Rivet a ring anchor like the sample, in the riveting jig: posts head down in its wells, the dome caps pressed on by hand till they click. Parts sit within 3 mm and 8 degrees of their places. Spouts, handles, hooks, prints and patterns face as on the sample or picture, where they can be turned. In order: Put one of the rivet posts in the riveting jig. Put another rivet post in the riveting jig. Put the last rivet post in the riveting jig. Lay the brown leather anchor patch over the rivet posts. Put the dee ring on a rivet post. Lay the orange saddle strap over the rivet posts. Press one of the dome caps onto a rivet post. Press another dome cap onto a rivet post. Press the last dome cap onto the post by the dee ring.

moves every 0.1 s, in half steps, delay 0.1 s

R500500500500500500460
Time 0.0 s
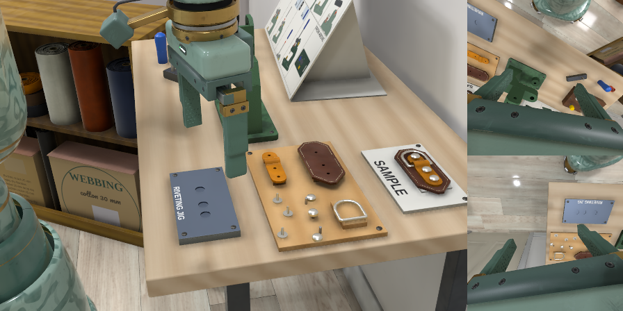C531 R490577386501600500459500591110e439481356 L466566492500600500458500591110e430500554

R503506505500492500460
R511518509500478500460
R521536517500460500460
R531552525500442500460
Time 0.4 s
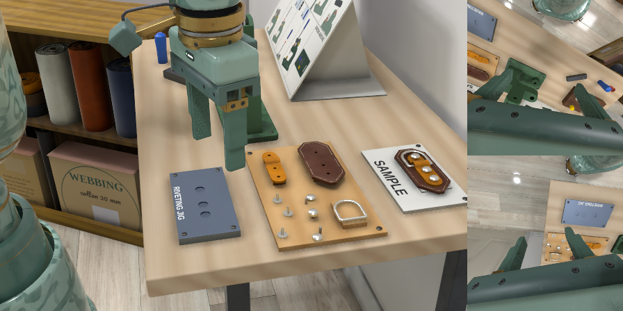C531 R492580388500600500448500585053e441484355 L466567492500600500458500591110e430500554

R538562530501430497475
R541568535501424497500
R539564532499428498500 L497498499
R533556523499438498500e537576504
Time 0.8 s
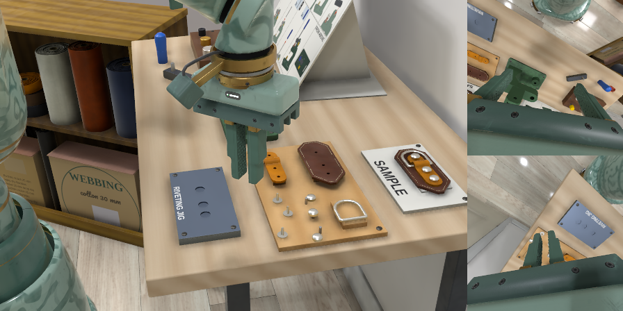C531 R501594395500600500412500547012e452503351 L466567492500600500458500591110e430500554

R531550520502444499500e545510530
R533556526502440499500e562490552
R536566531499436498500e569498562
R525558526502450499500e552502551
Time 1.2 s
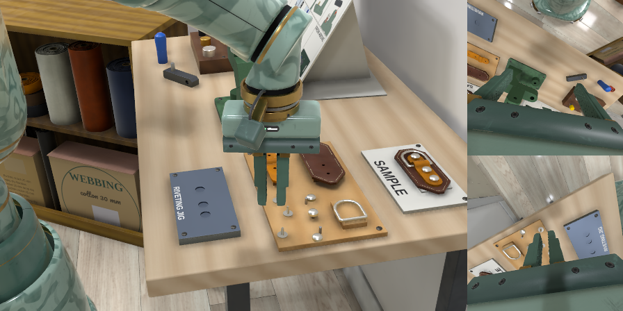C531 R508607400500600500400500502012e463511357 L466566492500600500458500591110e430500554

R510534515502472499500e526504528
R503514505502488499500e507504507
Re500502500
hold
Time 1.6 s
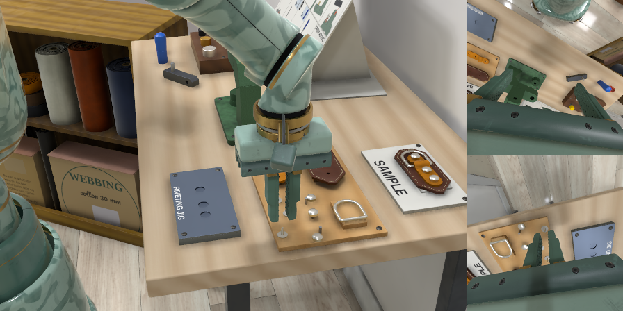C531 R511614402500600500401500483012e471512365 L466566492500600500458500591110e430500554

hold
hold
hold
hold
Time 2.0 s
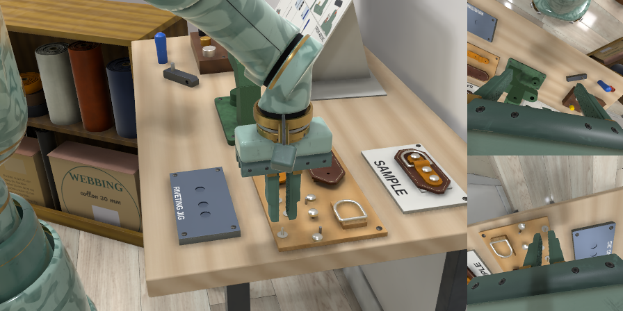C531 R511614402500600500401500483012e470512365 L466566492500600500458500591110e430500554

R498498501
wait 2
R498514501499500498500
R497528502
R498528501
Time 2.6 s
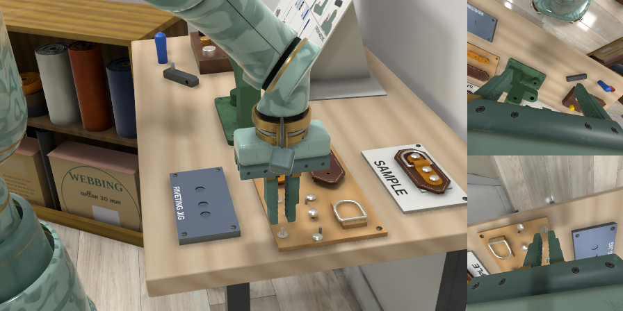C531 R510616403501600500401501483012e471512365 L466566492500600500458500591110e430500554

R500522500
R498512501500498500500
hold
hold
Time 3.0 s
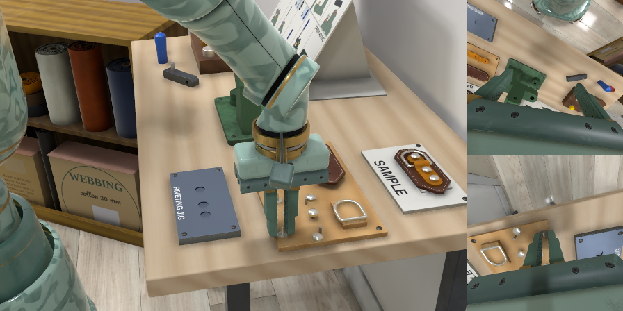C531 R510621403501600499402501482012e473514368 L466566492500600500458500591110e430500554

R499498498500500500488
hold
hold
hold
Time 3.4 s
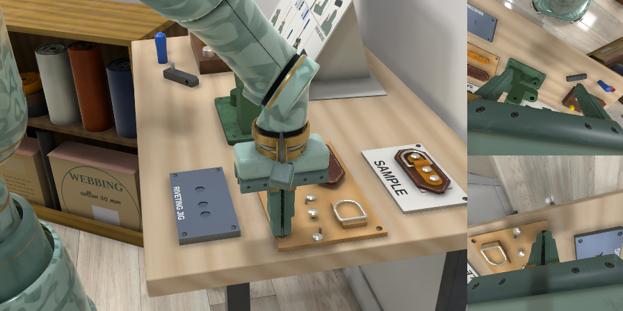C531 R510620403501600499402501482003e473514368 L466566492500600500458500591110e430500554

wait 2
R500484500
R498468501
R483458507
R466456514
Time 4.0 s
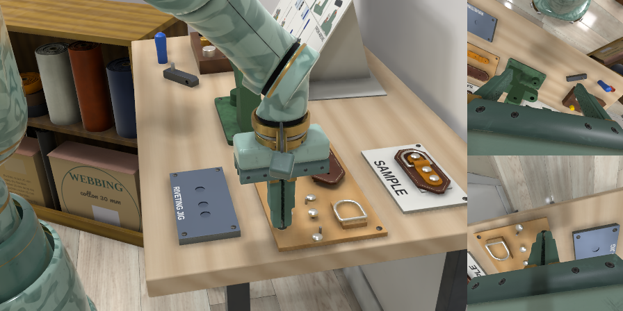C531 R510616403501600500402501482003e472513366 L466566492500600500458500591110e430500554

R442472525
R423490536e489490491
R415500539500500500500e495496496
R418506537e502498503
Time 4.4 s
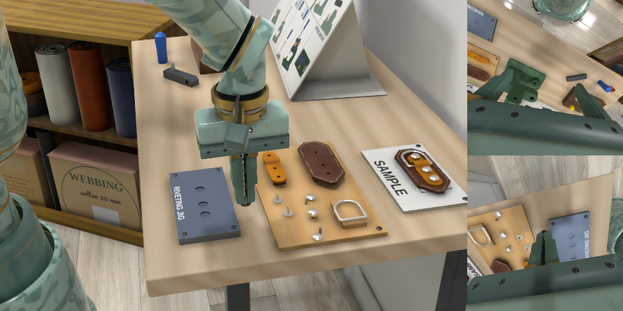C531 R496611409501600499402501482003e468509363 L466567492499600500458500591110e430501554

R439514527e509502506
R462524516
R481526508
R491524504
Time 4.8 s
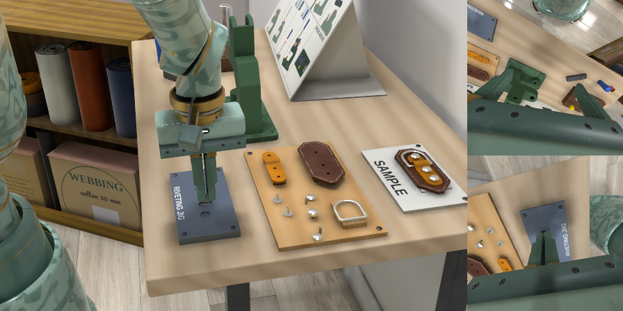C531 R485615414501600499402501482003e470510365 L466566492500600500458500591110e430500554

R498512501
hold
hold
hold
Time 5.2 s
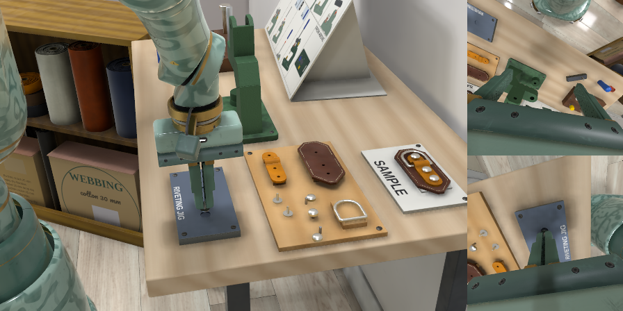C531 R484618415501600499402501482003e471511366 L466566492500600500458500591110e430500554

R498508501
R498514501
R498512501
R498508501
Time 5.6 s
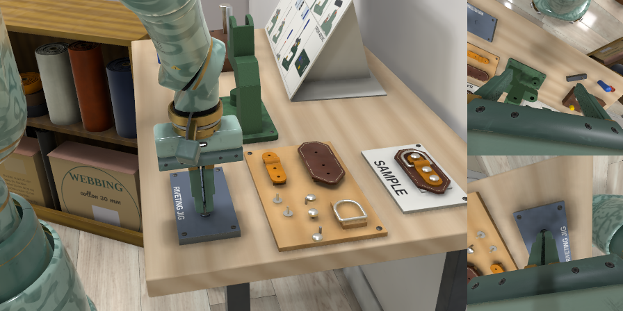C531 R484620415501600499402501482003e472512367 L466566492500600500458500591110e430500554

R500504500
hold
hold
R499500498
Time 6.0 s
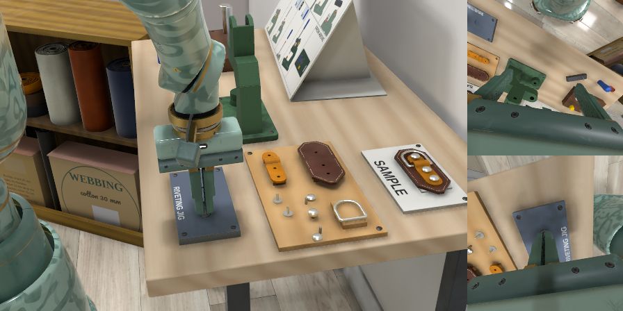C531 R484620415501600499402501482003e473512367 L466566492500600500458500591110e430500554

R499496498
hold
R500500500
R500502500
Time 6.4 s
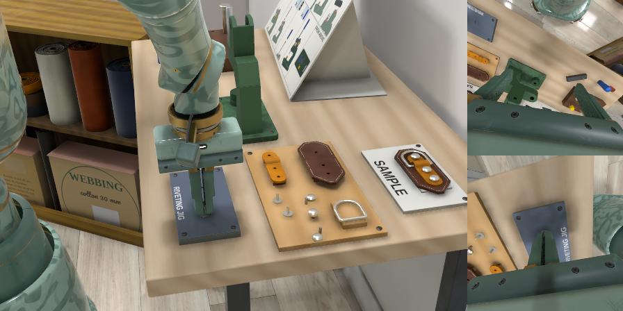C531 R484620415501600499402501482003e472512367 L466566492500600500458500591110e430500554

hold
R500502500
hold
hold
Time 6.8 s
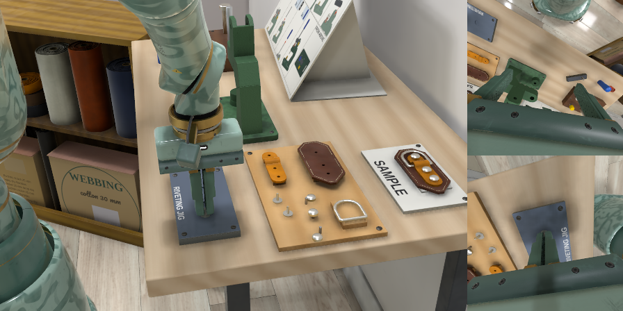C531 R484621415501600499402501482003e473513367 L466566492500600500458500591110e430500554

hold
R499500498500502500510
hold
hold
hold
